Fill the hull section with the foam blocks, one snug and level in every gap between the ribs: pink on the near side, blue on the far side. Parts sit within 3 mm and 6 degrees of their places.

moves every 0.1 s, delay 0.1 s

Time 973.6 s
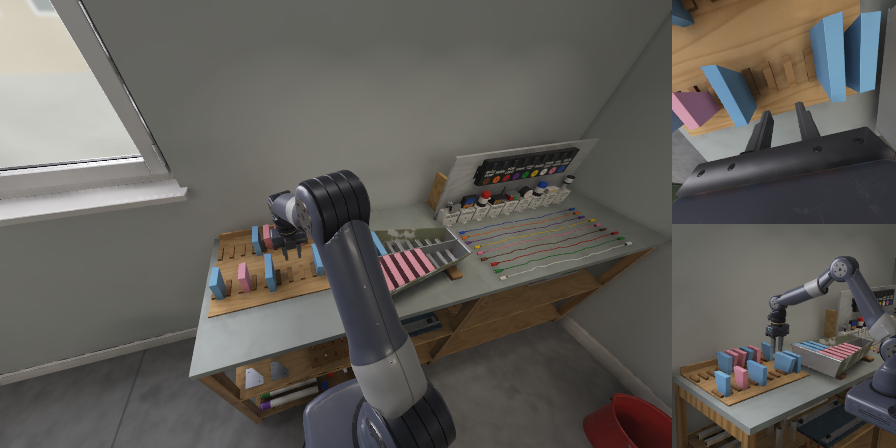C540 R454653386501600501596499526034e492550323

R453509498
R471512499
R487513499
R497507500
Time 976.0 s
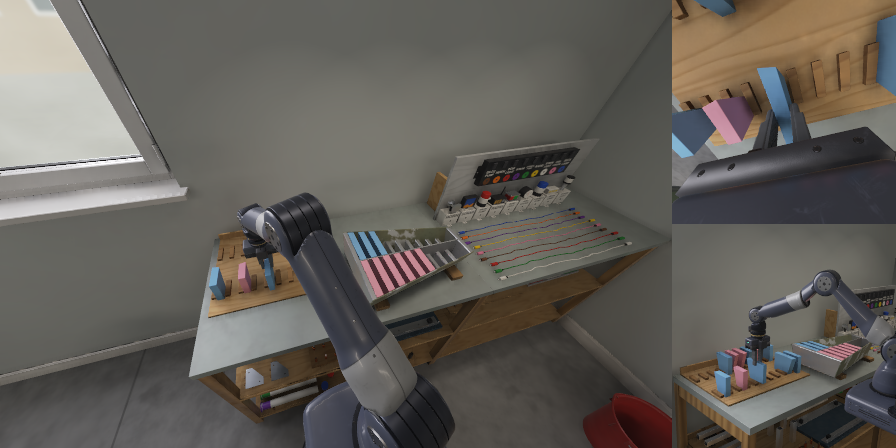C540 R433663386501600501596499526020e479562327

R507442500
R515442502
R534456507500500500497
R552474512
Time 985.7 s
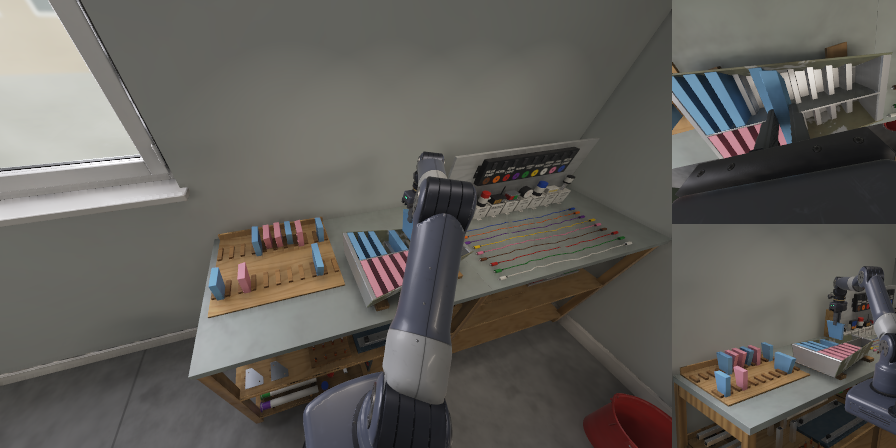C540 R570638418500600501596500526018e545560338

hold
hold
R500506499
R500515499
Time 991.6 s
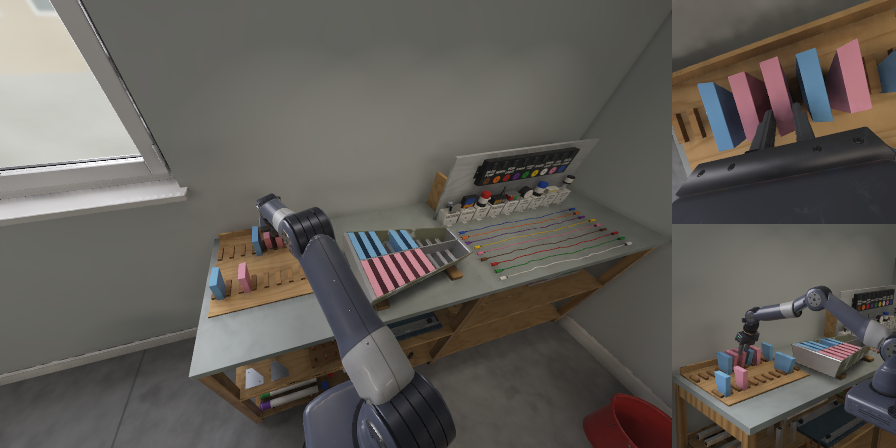C540 R433667431490592538597499526026e480581342

hold
R501499499500500500497
hold
R502499499500500500497
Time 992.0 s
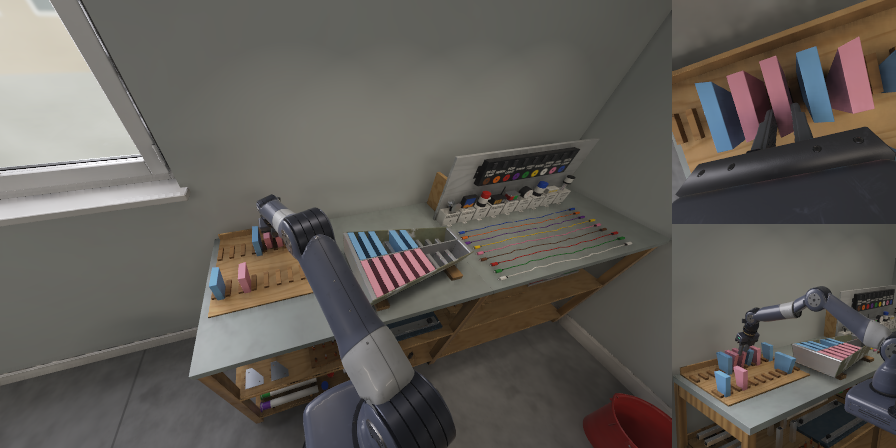C540 R433668431490592538597499526023e480581342

R502498499
R501495499500500501497
R501488499
R501480500
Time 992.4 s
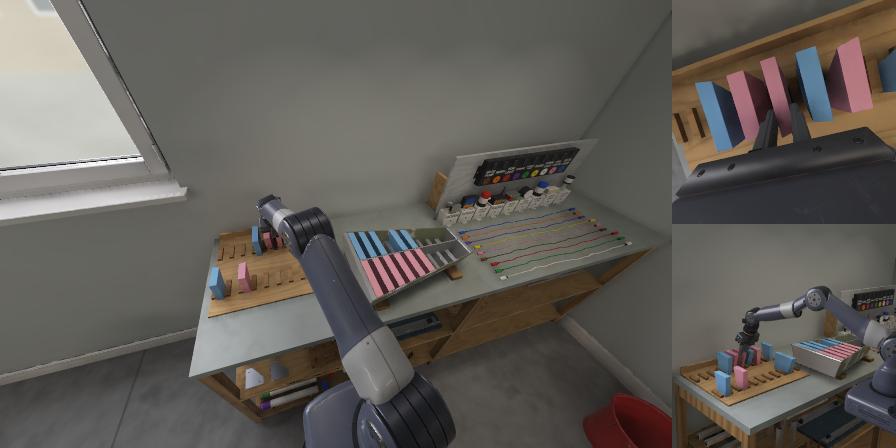C540 R433667431490592538597500526020e480581341

R501466500500500500497
R502454499
R505444498
R511443496
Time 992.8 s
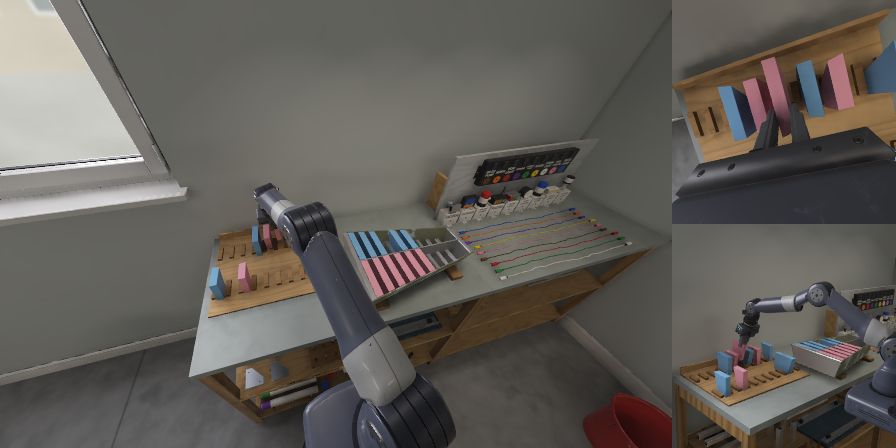C540 R433654431490592538596500526018e482575339

R528455491
R546471487
R557485484
R561495483
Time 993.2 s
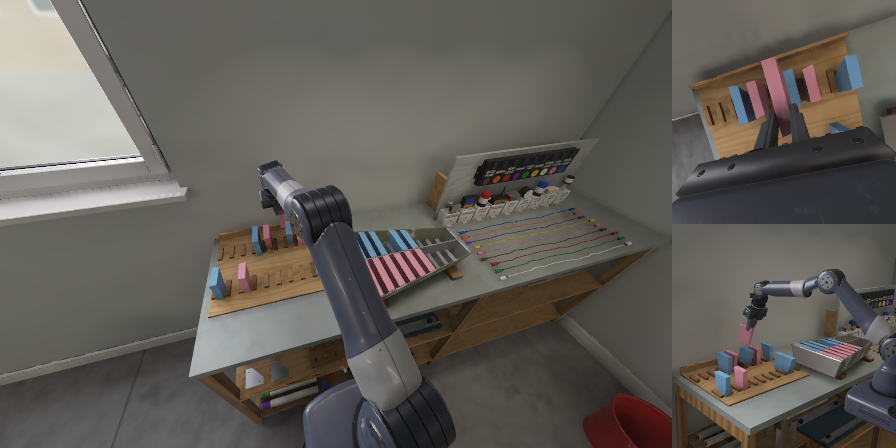C540 R444634428490592538597500526018e490561333

R560500482
R560500483
R562499482
R561499482
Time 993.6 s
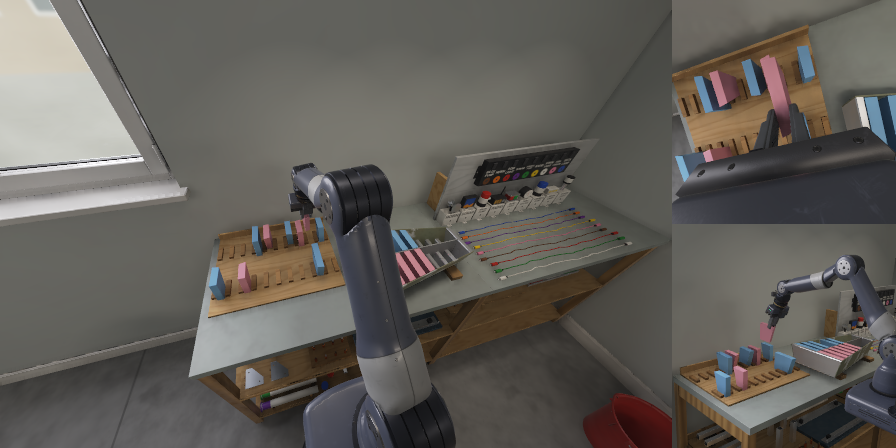C540 R467633421490592538596500526018e504547324

R561499482
R561499483
R561500483
R562500483
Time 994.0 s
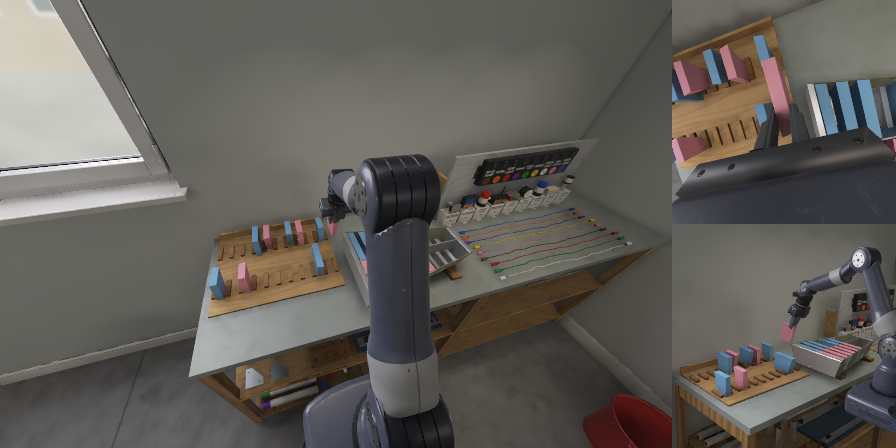C540 R497633413489592538596500526018e516539316

R560499483
R560499483
R560500483
R560500483
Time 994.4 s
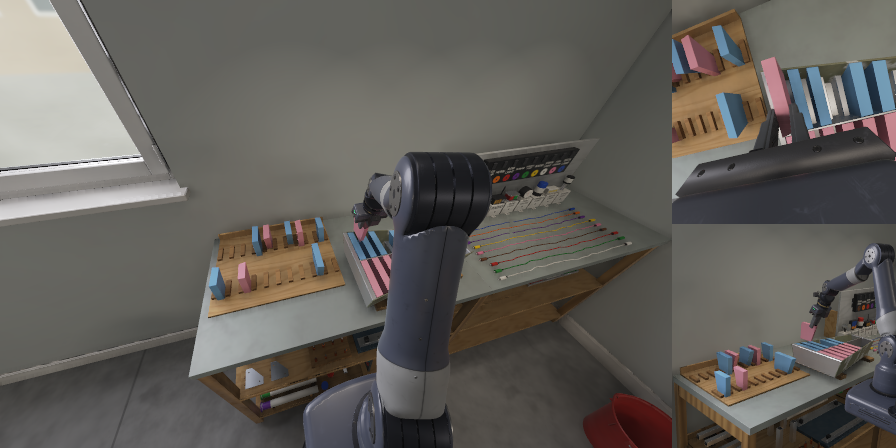C540 R524633405490592538597500526018e526536310

R560499483
R560499483
R560500483
R561500483
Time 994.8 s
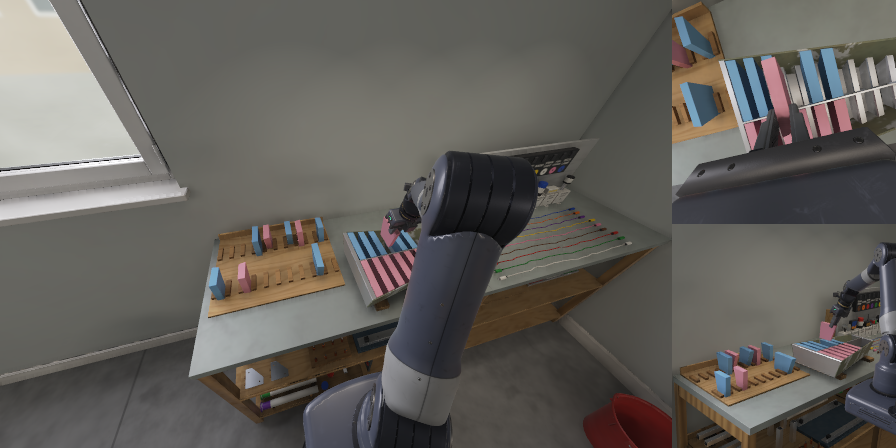C540 R550633398489592538597500526018e535535306

R560500483
R558500484
R553504485
R543507488
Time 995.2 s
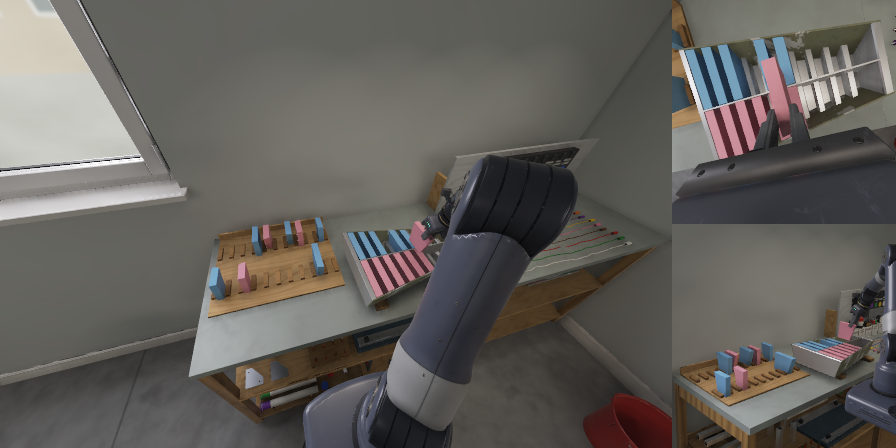C540 R577633390489592537597501526018e545536305

R528510492
R514511496
R505507498
hold
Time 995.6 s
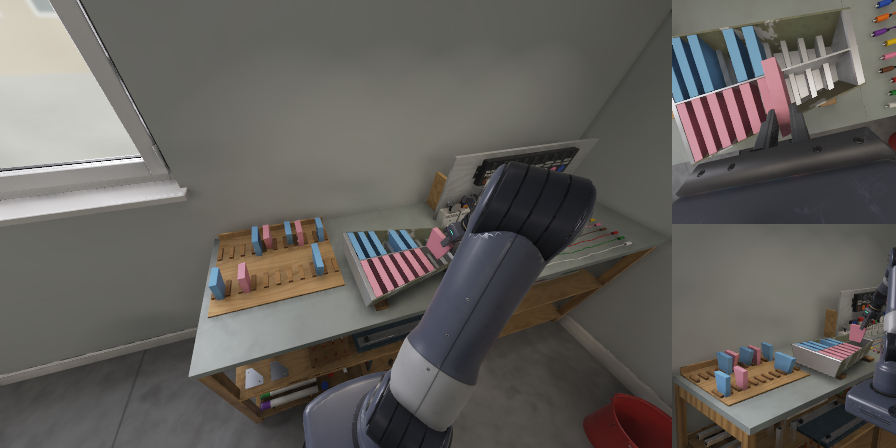C540 R590638386489592537597500526018e551539307

hold
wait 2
R499500500
R497500500
hold
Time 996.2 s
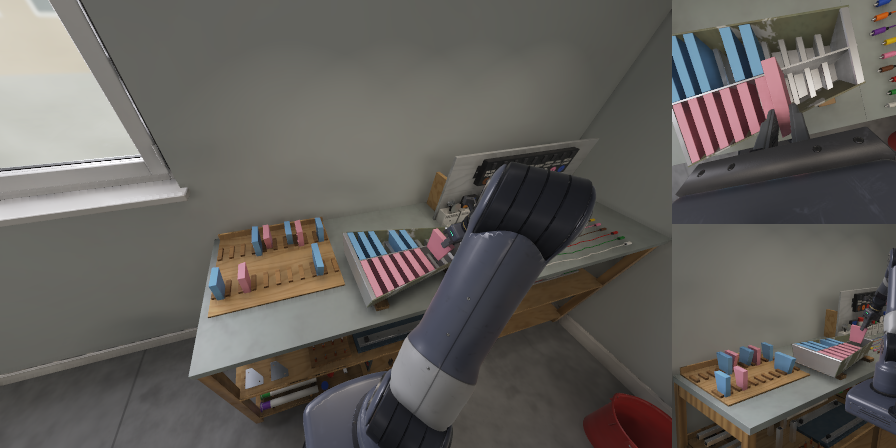C540 R590638386490592537597500526018e552539307

R499500499
hold
hold
R499507500
R499516500
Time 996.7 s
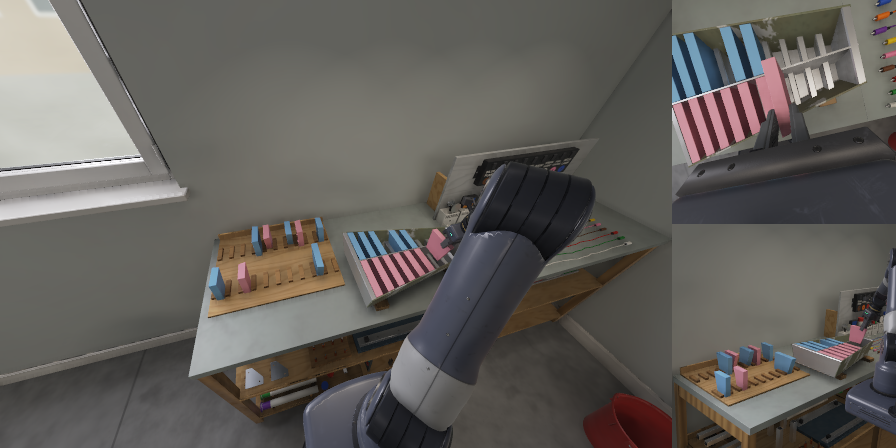C540 R590638386490592537597500526018e551539307

R500525501501500500500
R501530502
R500533502
R499532502
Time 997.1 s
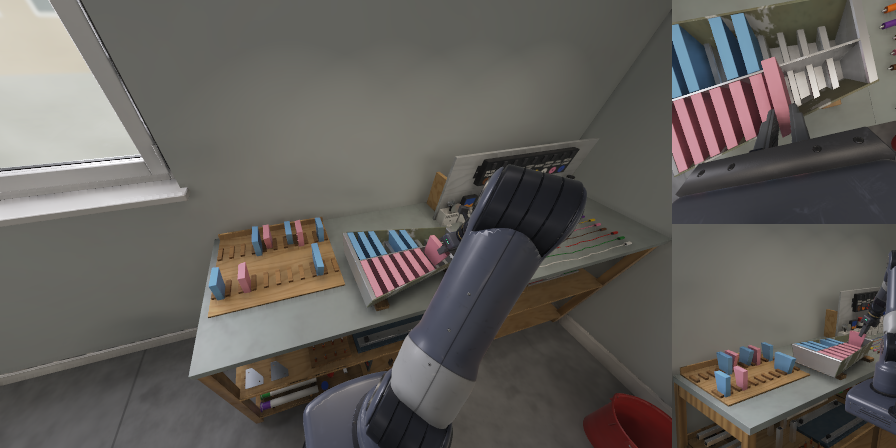C540 R590649387490592538597500526018e555542311

R499529503
R499524503
R499516502
R499509500500500500513
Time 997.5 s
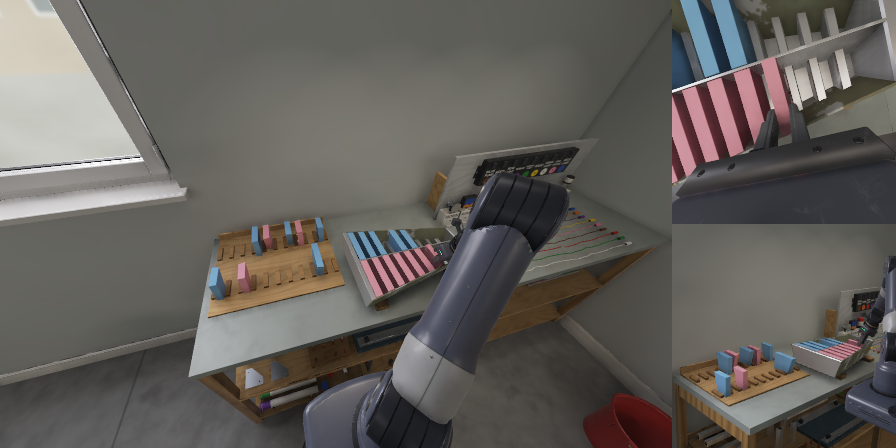C540 R589662388490592538597500526018e559548317

hold
hold
hold
hold
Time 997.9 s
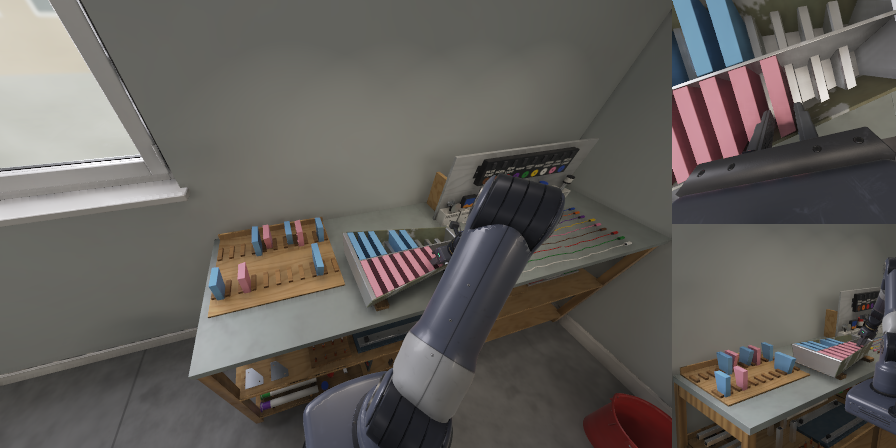C540 R589664388490592538597500526031e559549319

hold
R500498500
R500491500
R498483500500500499504
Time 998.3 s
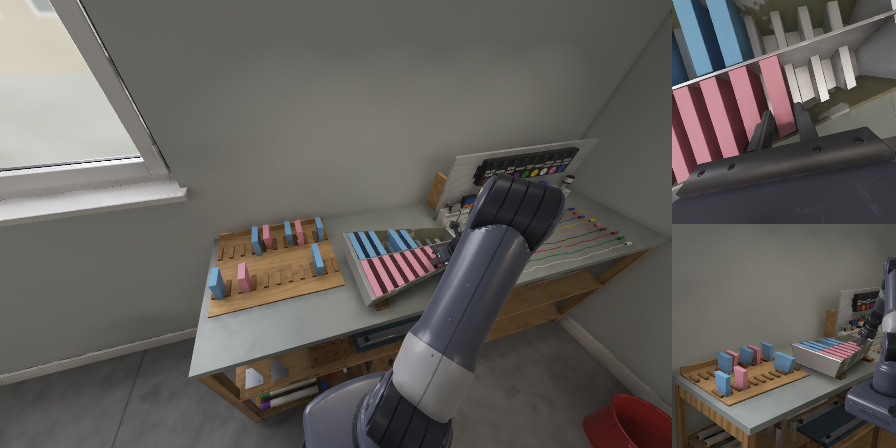C540 R589664388490592538597500526031e559549318

R487475501
R473472504501500500500
R456482507
R444492510501500501500
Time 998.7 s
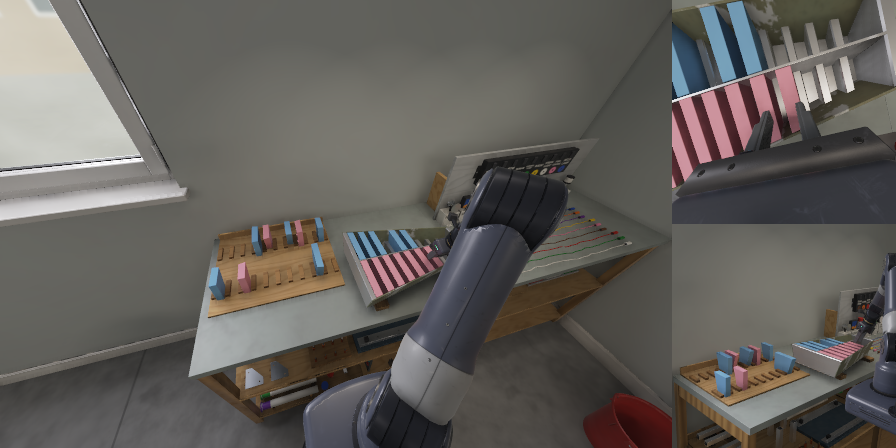C540 R584654389490592538597499526035e553544315

R438498511
R438499511501500501500
R438500511
R440499511502500500500
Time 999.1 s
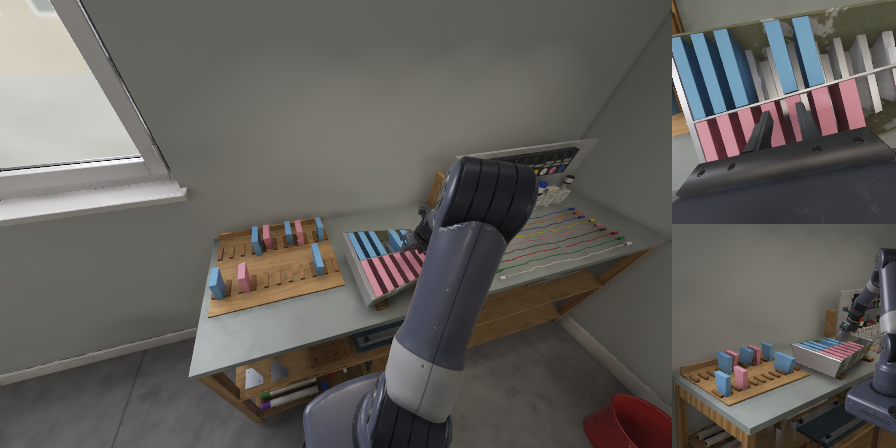C540 R558652395490591539597500526035e541540314

R438499511
R439500511502500501500
R439499512
R440499511501499501500
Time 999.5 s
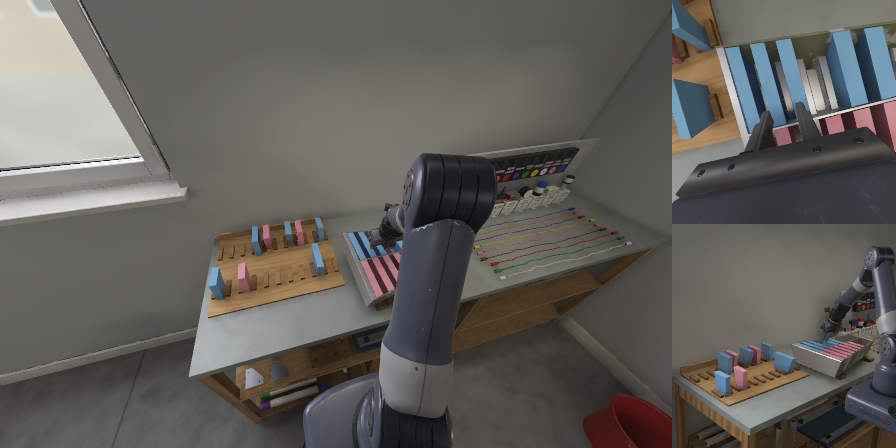C540 R534652399490591541597499526035e529539316

R438499511501499501500
R439500511502500501500
R440499511
R440499510501500501500
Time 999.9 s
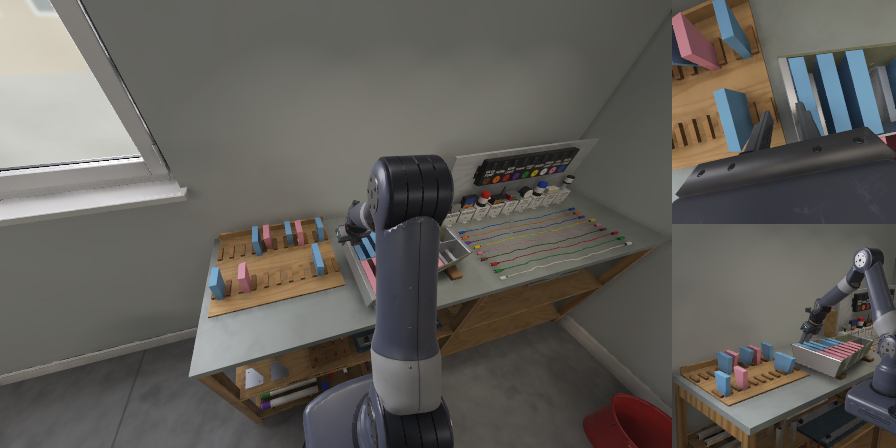C540 R507652405489590543596499526035e518541319

R440499511501500501500
R440500511502500501500
R439499511
R440498511502500501500
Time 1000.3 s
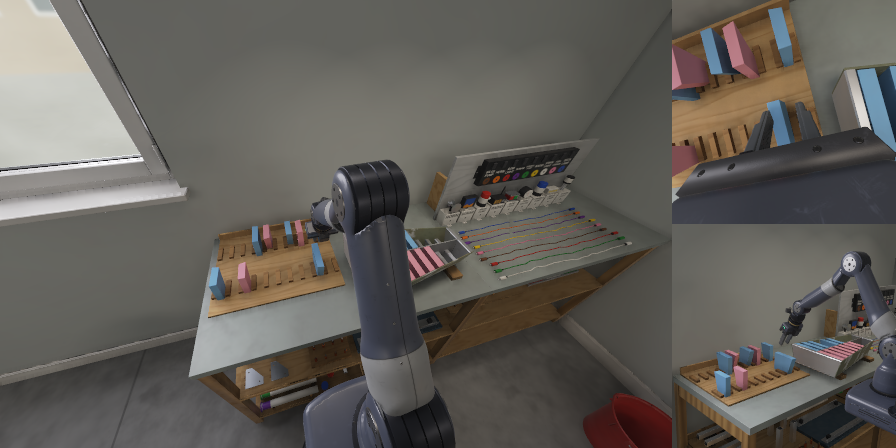C540 R477652411489588545596499526035e505545323

R440499511
R439499511501500501500
R439499511502500501500
R440499510
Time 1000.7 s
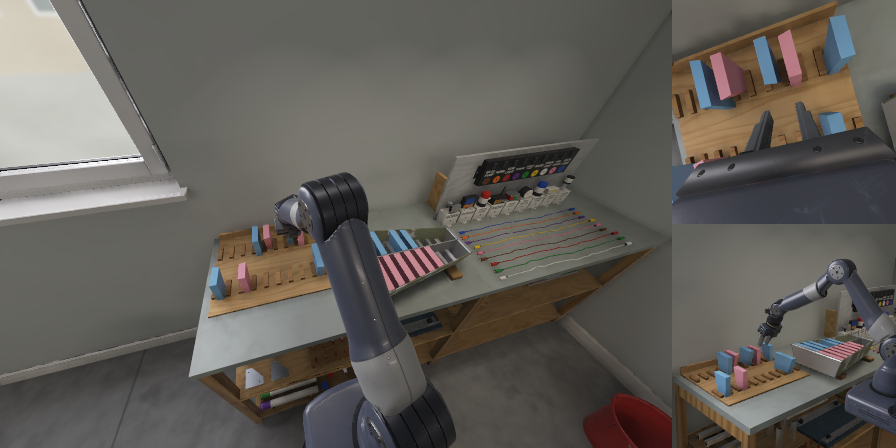C540 R450652416488588547597499526035e492554327

R439499510
R441500511502499501500
R448504510
R458508508
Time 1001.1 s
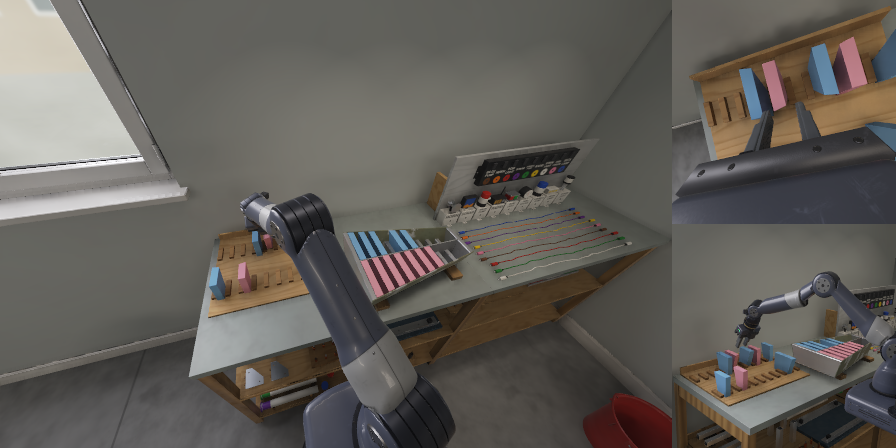C540 R426652420488587548597499526035e478567331

R473511505
R488511502
R498506500
hold
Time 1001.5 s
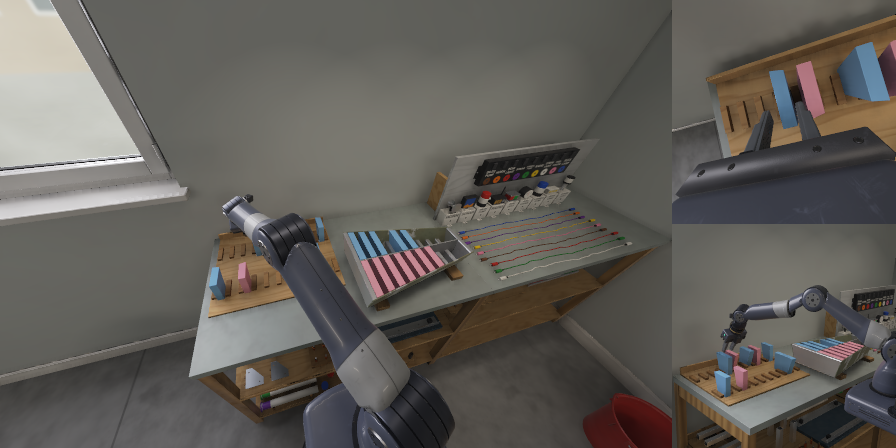C540 R411657424487586549596499527035e470580333

hold
R501499500
hold
hold
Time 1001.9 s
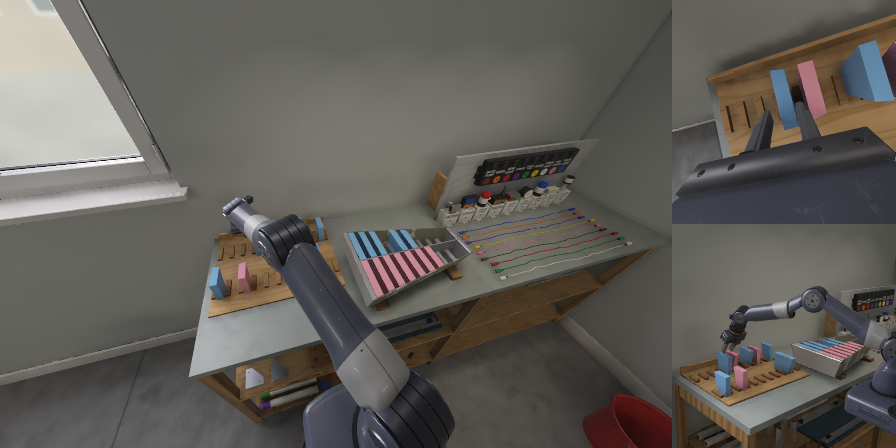C540 R410658424487586549596499527035e470580334

hold
hold
R502498499
R503498499
R503498499
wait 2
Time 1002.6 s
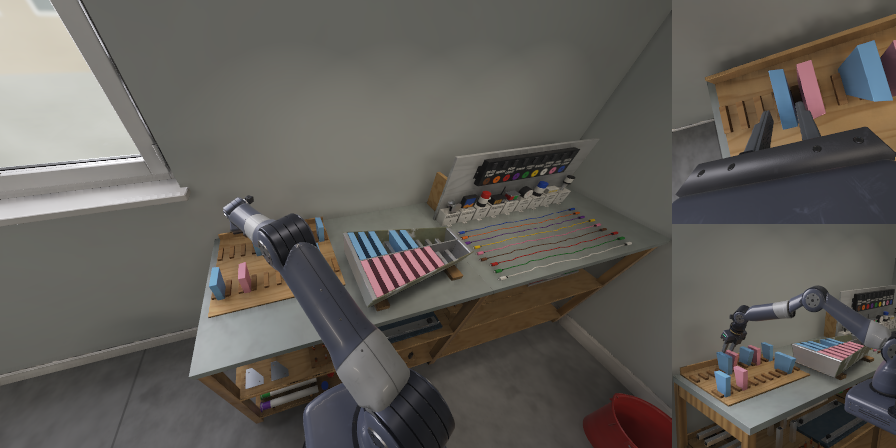C540 R410658424487586549596499527035e470580334

hold
R501504499
R501511499500500500497
R501516499
R501518499500500500497
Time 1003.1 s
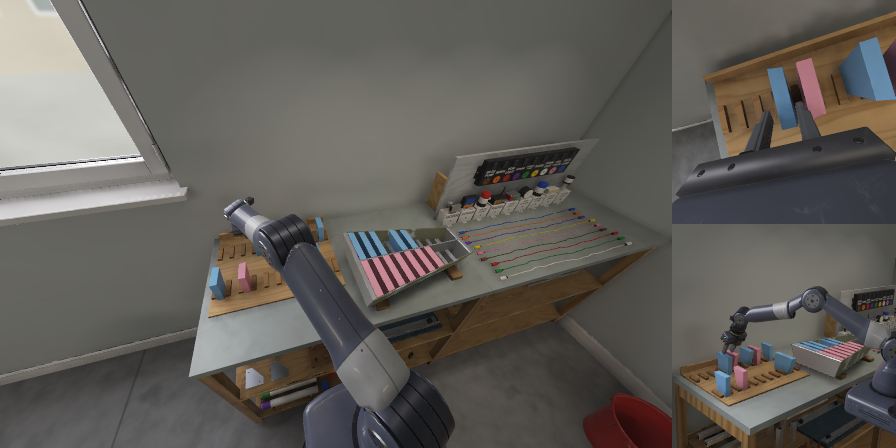C540 R410661424487586549596499527032e470581334

R502516499
R501511500500500500497
R501505500
R502501499500500501497
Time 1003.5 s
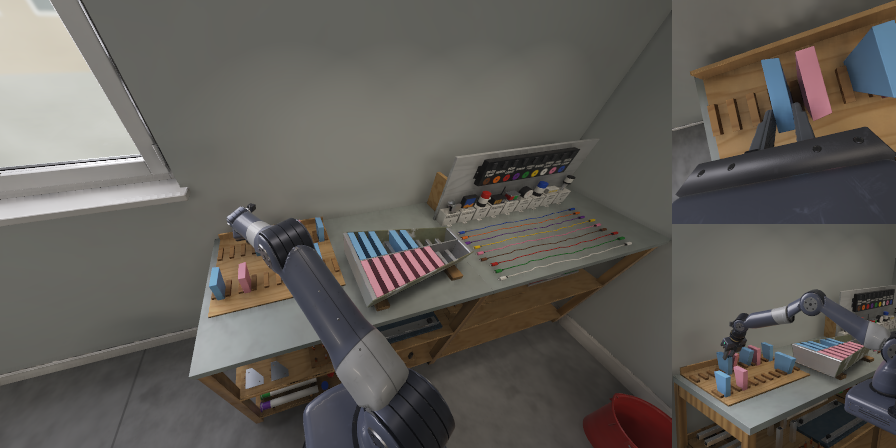C540 R410668424487586549596499527026e469584335

hold
R501499499500500500497
hold
R501499499500500500497
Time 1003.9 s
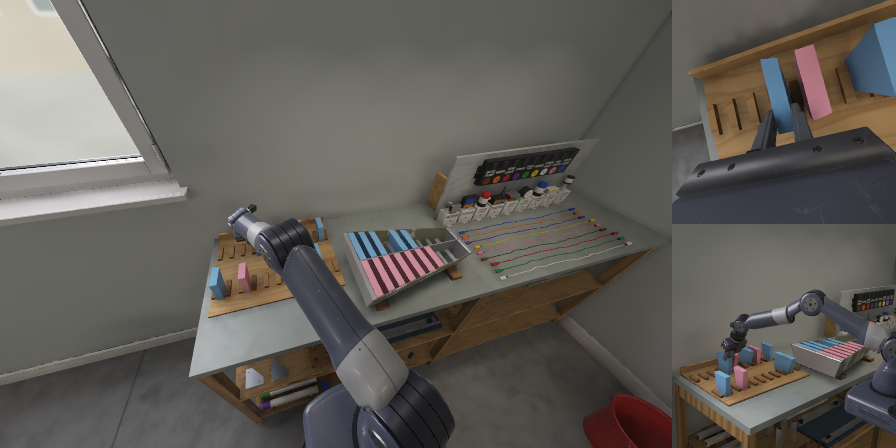C540 R411668424487586549596500527023e469584335

R501497499
R501495500500500500497
R501488500
R502479499
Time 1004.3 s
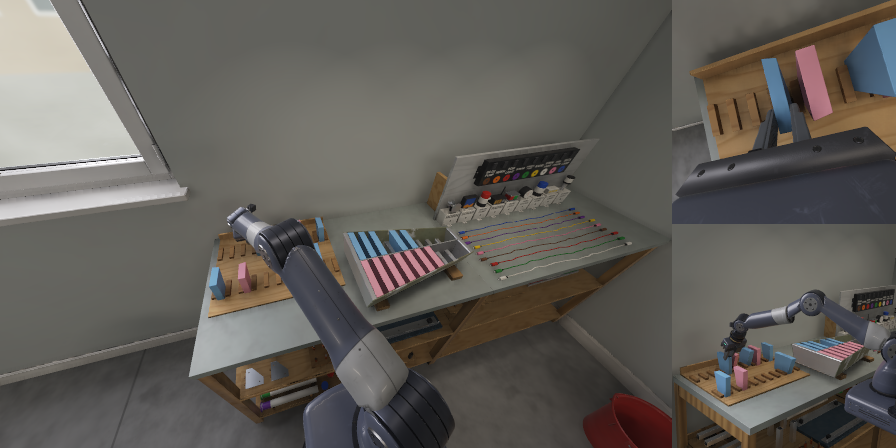C540 R410668424487586549596499527020e469584335

R502463499500500500497
R502451499
R506442499
R515441498
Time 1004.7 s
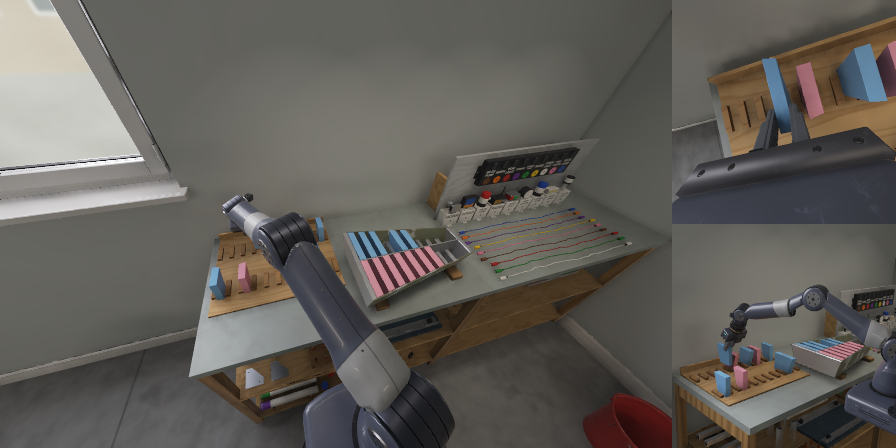C540 R411656424487586549596499527018e471577333

R535456498
R553475497
R564489497
R566496496
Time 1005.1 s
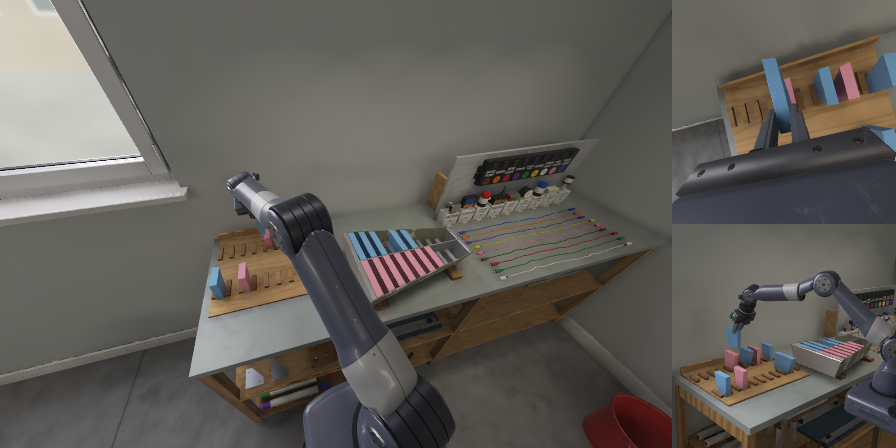C540 R424635423487586549596499527018e481562328

R565499496
R566500496
R566499496
R567499497
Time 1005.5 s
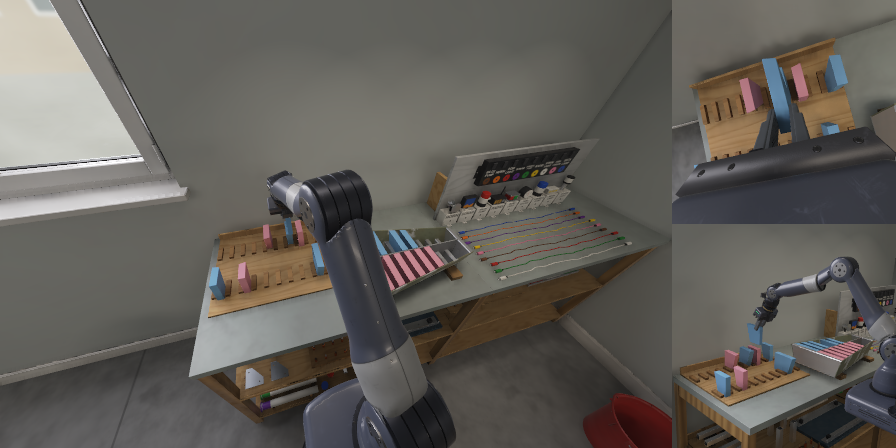C540 R453634422487586549596499527018e496549323

R566499497
R566500496
R564499496
R566499497
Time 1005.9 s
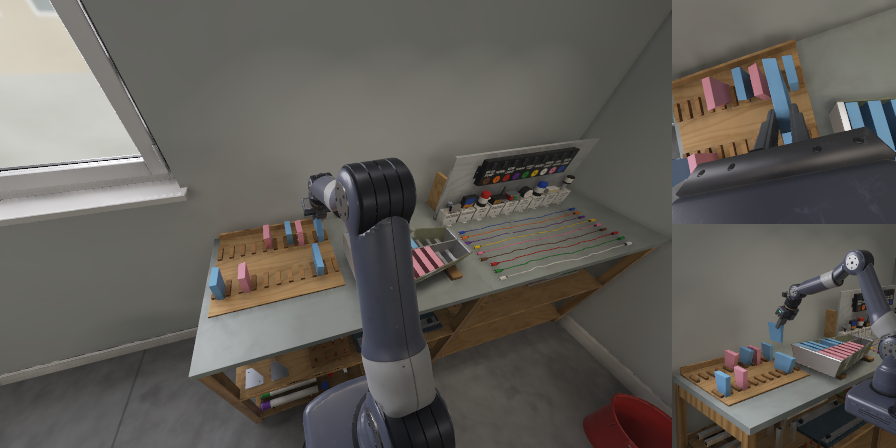C540 R481634420487586549596500527018e510542319

R566499497
R566500496500500500500
R566499496
R566500496
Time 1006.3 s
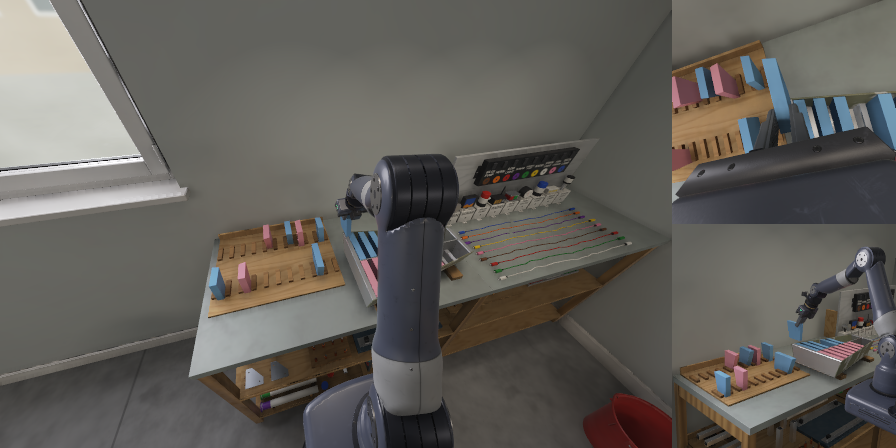C540 R506634419487586549596500527018e521539317

R564500497
R564499497
R564499497
R564500497
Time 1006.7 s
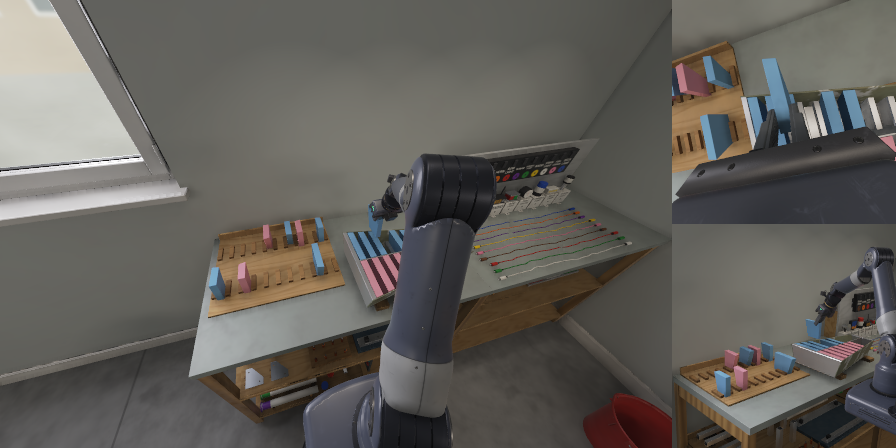C540 R539633417487586549596500527018e533540316

R566499497
R565500497
R557503497
R550507497
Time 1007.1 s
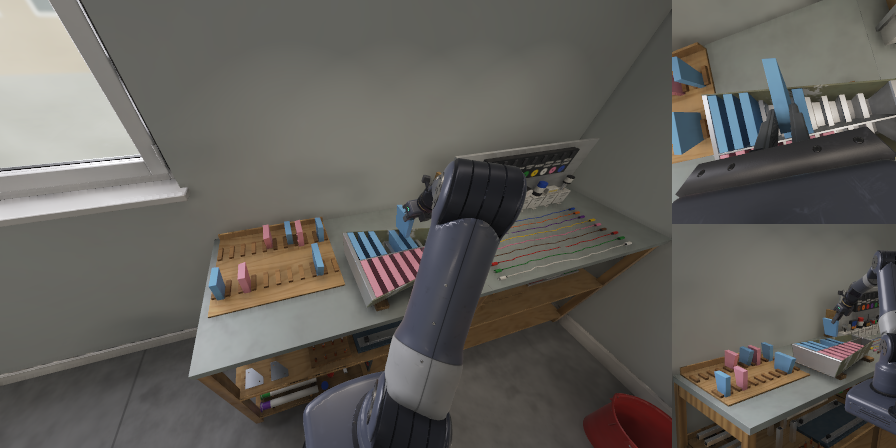C540 R563633416486586549596500527018e544543318

R532510498
R516511499
R505507499
hold
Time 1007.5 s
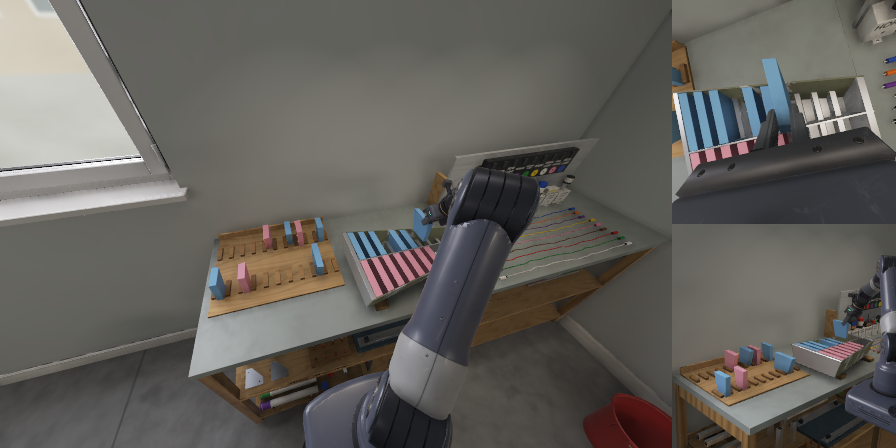C540 R582638415487586548596500527018e552548321

hold
hold
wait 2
R498500499
hold
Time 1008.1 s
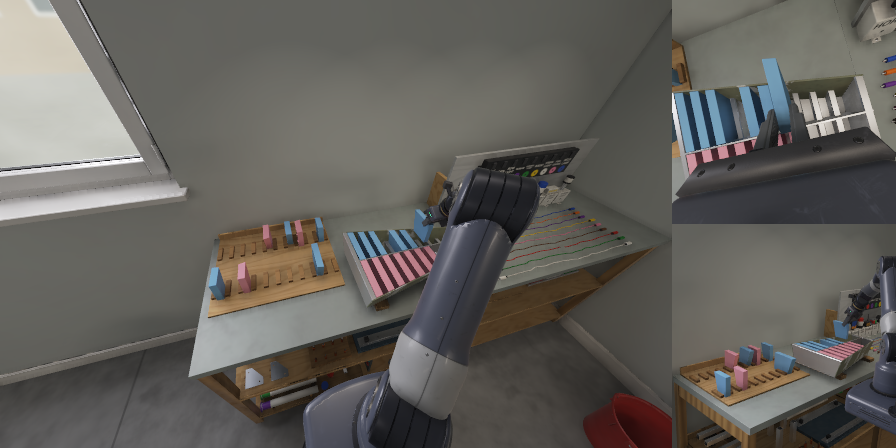C540 R582639415487586549596500526018e552548321

hold
hold
R500507499
R500515499
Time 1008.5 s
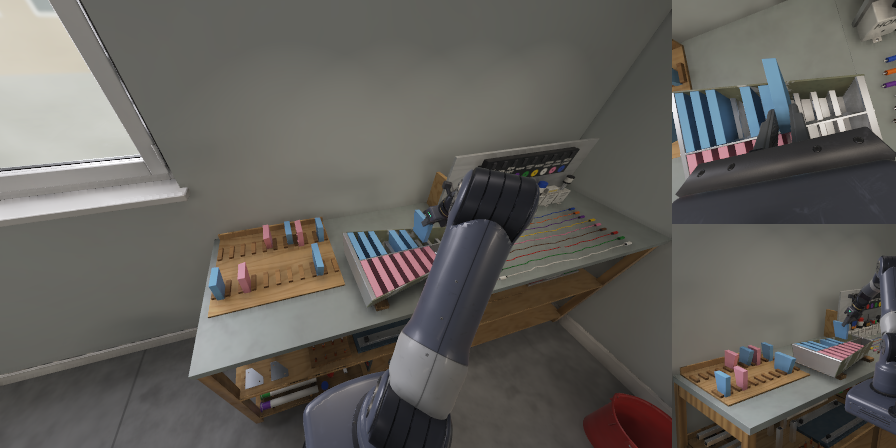C540 R582639415487586549596500526018e552548321

R500524499501501500500
R500530499
R501534498
R501532497
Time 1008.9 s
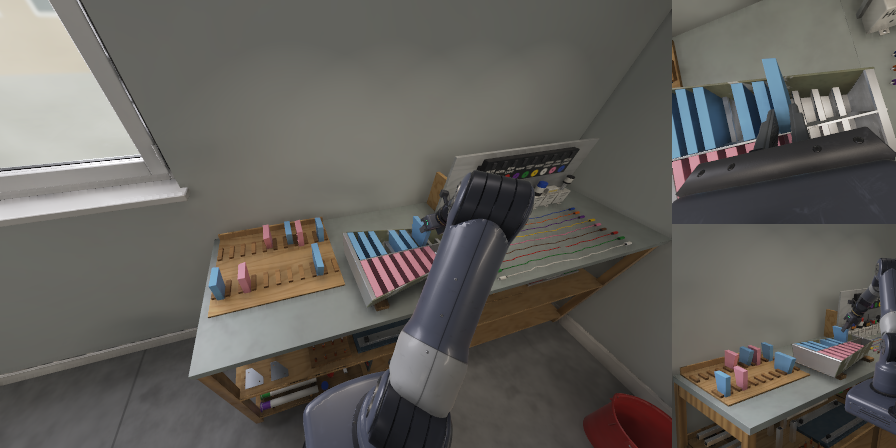C540 R582649415487586549597500526018e554551324

R501529496
R501524496
R500516497
R500508498500500500513
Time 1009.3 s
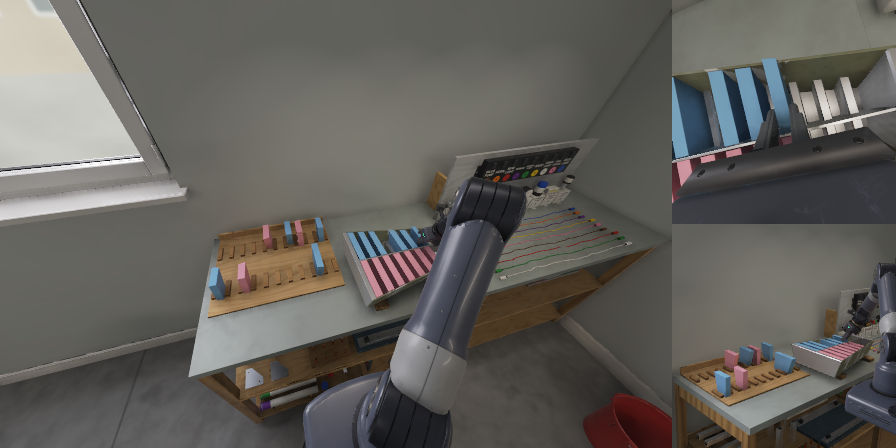C540 R583662413487586549597499526018e557556329

R500503499
R500500499
R499499499
hold
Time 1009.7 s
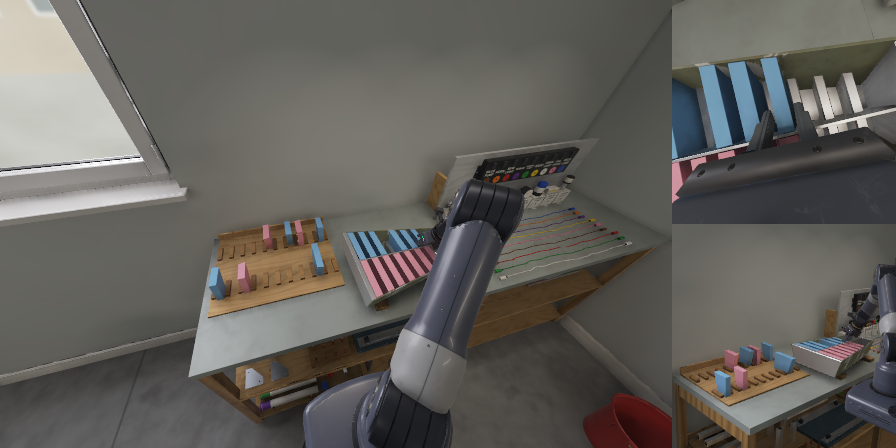C540 R583665413487586549597500526031e558557329

hold
hold
R500490499
R498480499500500500503
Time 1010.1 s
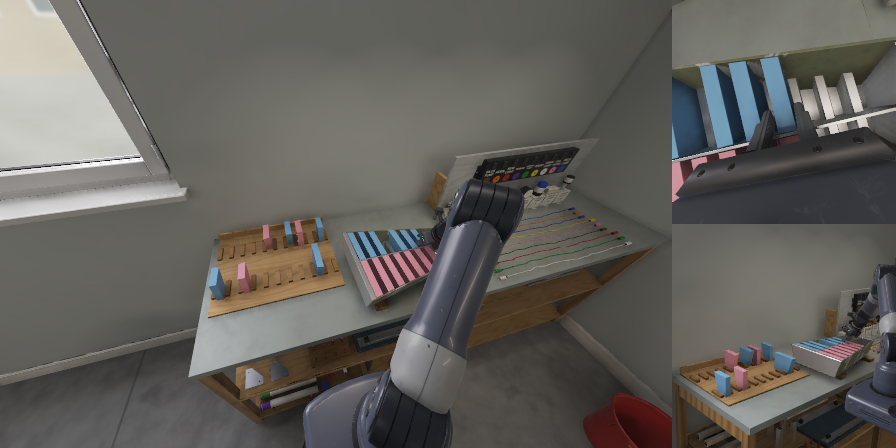C540 R582664413487586549597500526031e558557329

R486472500
R470471502
R453481503499500500500
R440492505
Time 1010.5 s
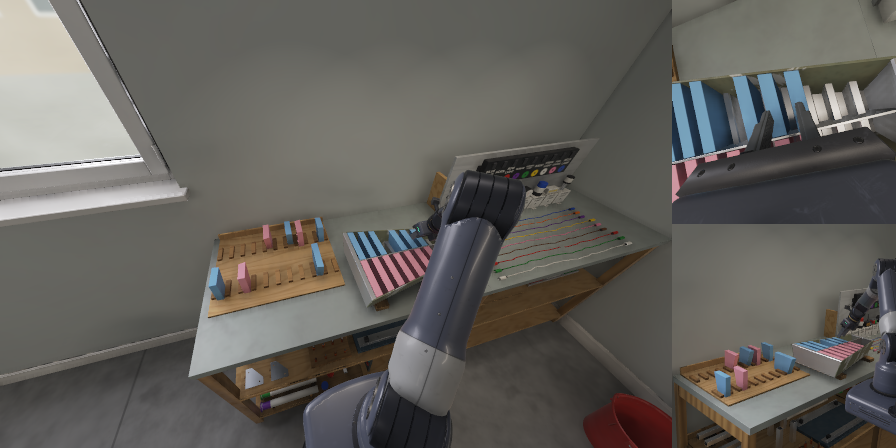C540 R574653414487586549597499526034e552551326

R435498505499500500500
R435499505498500499500
R436500505
R436500505499500500500
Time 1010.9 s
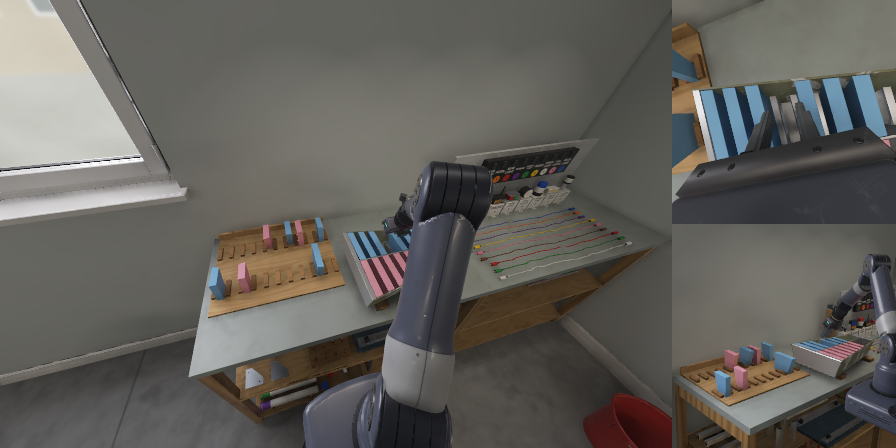C540 R546652417489587547597499526034e539547325

R434500504498500500500
R436499504498500500500
R437499505498500500500
R437500505
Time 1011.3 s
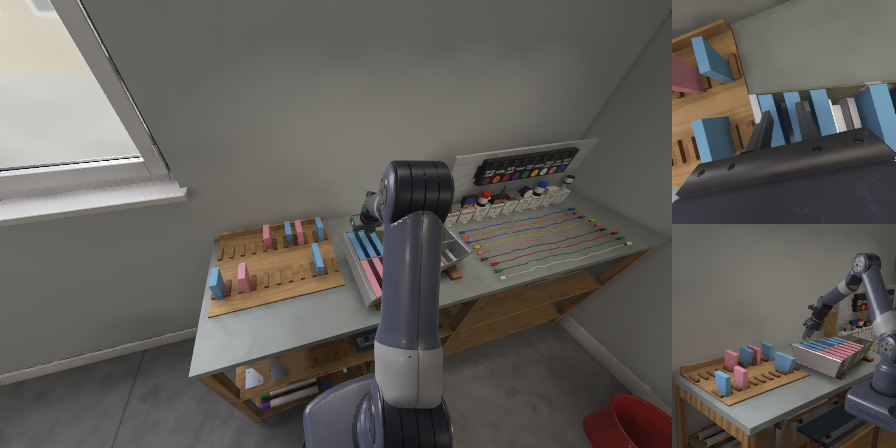C540 R517652419489589545597499526034e525546327

R437500505499499500500
R436499504498499500500
R437499505
R435499505499500500500
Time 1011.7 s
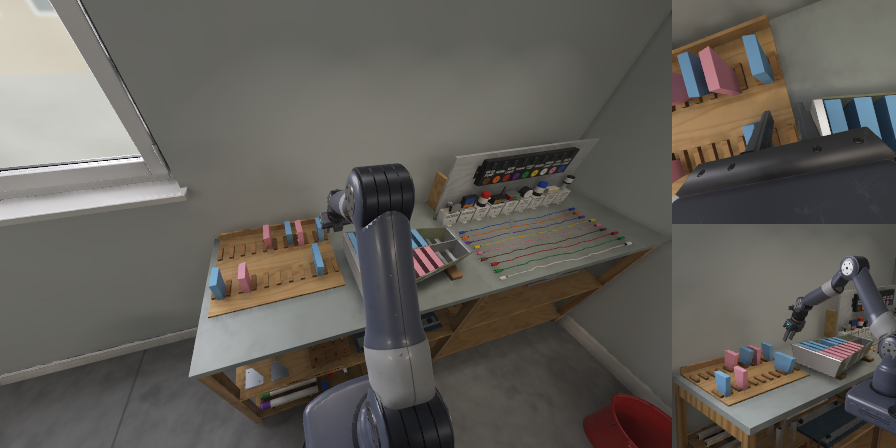C540 R488652422489590543596499527034e512549329

R437499505498500500500
R437499505
R437499505499500500500
R437499504499500500500
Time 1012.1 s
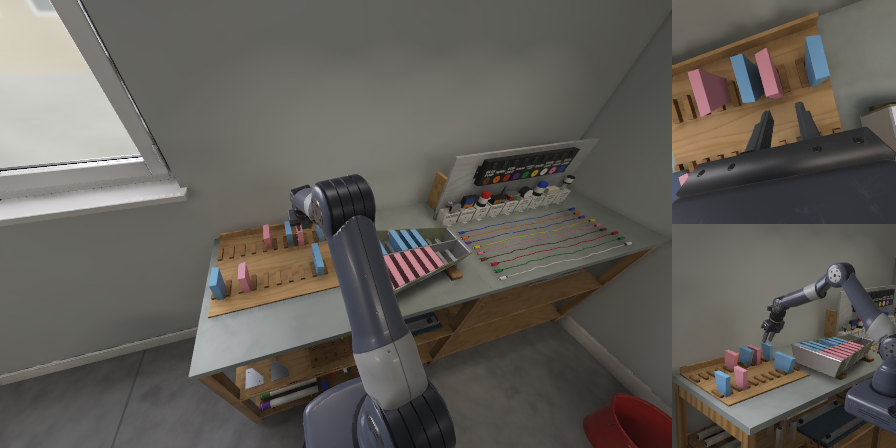C540 R460652425490591540596499526034e498556333

R436499504498500500500
R438500505
R443504505
R454509503
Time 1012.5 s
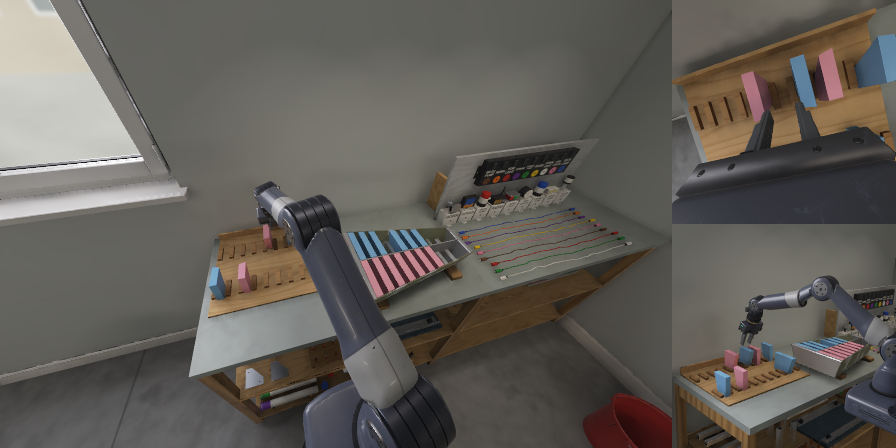C540 R435653427491592538597499526034e483570336

R471511502500500501500
R487512501
R497507501
hold
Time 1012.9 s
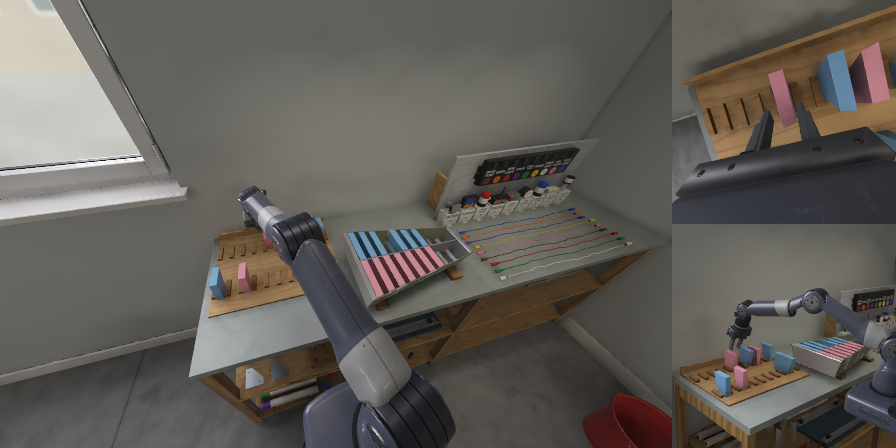C540 R421658428491592538597499526034e475583339

hold
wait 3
R503498500
hold
hold
